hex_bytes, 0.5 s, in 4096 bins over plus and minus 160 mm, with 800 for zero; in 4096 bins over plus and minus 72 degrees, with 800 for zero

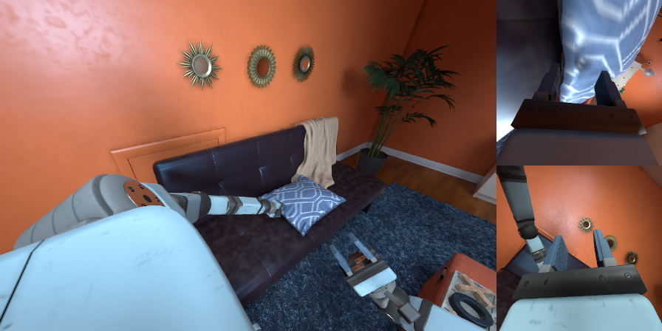R 239 382 245, -64 -64 42, 74 -65 15, 45. L 199 763 734, 65 62 44, 51 -78 35, 60. Camera 1247, 0 52 86, 100 0 0

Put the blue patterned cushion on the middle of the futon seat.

80080080080080080086180898E35A8008008005DC
